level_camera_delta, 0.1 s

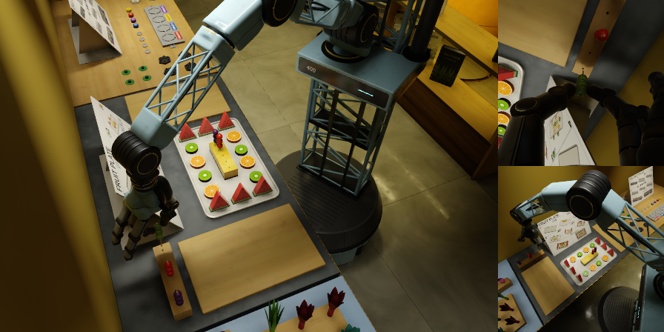R -244 959 635, 0 100 0, -74 0 -67, 16, tips 0 -21 176, 30 107 170, 0 19 178, -30 107 170. Base. Camera 1129, 0 75 66, 100 0 0

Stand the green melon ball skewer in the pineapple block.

R530482513500501500485t500504499i500498501m500494498r500499501 B500500500
